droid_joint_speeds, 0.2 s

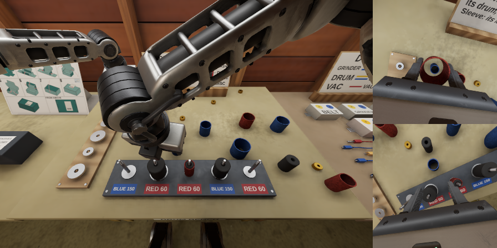R joints 120 -2 -104 115 -83 75 -54, 300 54 971, 29 -6 -96, -20 -98 0, 62. L joints 105 39 -111 80 90 -64 41, 601 236 960, 36 0 -93, -1 -100 0, 57. Torso joints 387. Base. Head 0 47. Camera 120 0 1260, 68 0 -73, 0 -100 0

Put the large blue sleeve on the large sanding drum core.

[-0.05, 0.80, -0.20, 0.38, -0.06, -0.05, -0.28, 0.43, 0.27, 0.27, -0.01, 1.09, -0.29, -0.26, 1.01, 0.51, 0.000, 0.000, 0.000, 0.00, 0.00, 0.00]
